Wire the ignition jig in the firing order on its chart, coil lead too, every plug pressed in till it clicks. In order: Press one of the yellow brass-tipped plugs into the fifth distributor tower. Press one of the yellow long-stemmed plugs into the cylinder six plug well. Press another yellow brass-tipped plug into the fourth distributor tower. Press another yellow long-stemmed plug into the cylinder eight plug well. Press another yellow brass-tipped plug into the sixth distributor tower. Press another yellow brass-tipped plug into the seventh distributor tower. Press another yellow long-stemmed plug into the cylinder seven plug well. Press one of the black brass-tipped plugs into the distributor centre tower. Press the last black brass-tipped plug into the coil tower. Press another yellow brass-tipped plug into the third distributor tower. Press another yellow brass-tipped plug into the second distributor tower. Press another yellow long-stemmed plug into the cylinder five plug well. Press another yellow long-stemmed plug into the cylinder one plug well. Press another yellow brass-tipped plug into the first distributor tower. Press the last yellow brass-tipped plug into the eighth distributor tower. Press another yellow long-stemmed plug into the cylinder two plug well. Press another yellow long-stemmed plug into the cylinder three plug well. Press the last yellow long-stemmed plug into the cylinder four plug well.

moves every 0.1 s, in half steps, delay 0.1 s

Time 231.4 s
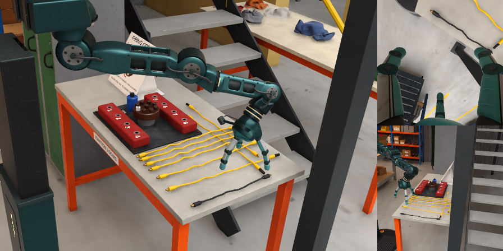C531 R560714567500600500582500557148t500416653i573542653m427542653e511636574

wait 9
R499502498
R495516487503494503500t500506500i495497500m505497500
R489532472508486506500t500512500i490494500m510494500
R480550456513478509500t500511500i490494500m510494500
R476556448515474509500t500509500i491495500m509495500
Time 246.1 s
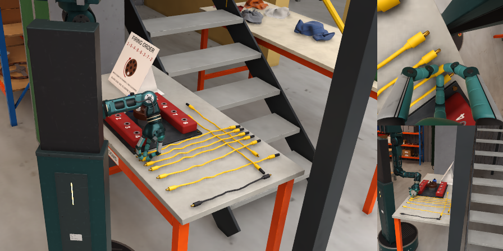C531 R471770645473595482412483545015t500487650i515508652m485509651e409712640

R463496485494498508500m504498498
R448498476492498510500t500502500i499499500
R442500470492498510500i498499499
R442502468494500510500t500503499
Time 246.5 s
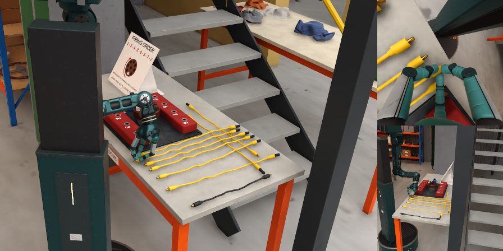C531 R463769642468592478413481545009t500488651i510506650m487508650e405712638

R443504465494500508500
R443508465494500508500t500503499i498499499m504497499
R448510466494498508500t500503499i497498499m505497498
R455510469496500507500t500504499m506496498
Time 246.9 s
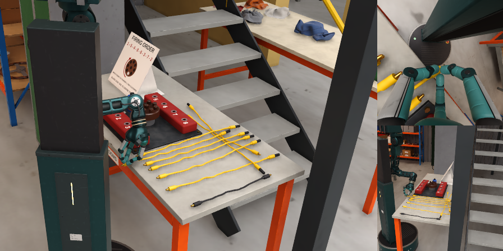C531 R451770635463589474414478545006t500489650i508504649m487507650e396710635

R464508474497500505500t500502499i499499500m504497498
R475506482t500497500i505503502m500500499
R485508491494500508500t500491501i511506503m495503501
R498510501486500518500t500489502i512507503m493504502
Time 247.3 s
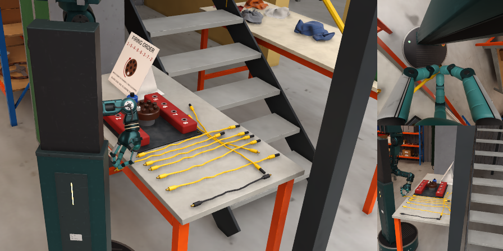C531 R444772630461588473414476546007t500488650i508505649m488507650e389709634

R510512506482498525500
R515512509480500528500t500496501
R512510507485500522500i502501501m498501501
hold
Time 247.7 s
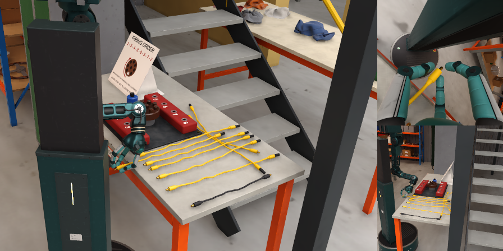C531 R445774630446575462419467549026t500478652i519511652m482511652e400711637

hold
hold
hold
R505500503502502499500
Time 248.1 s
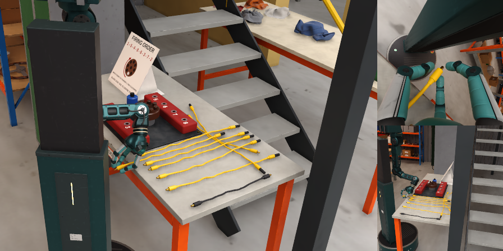C531 R445774630445574461420466549028t500478653i519511653m481511652e403712638

R510502506506504498500
R513504509508506498500
R510504508509506496500
R508502506507504496500
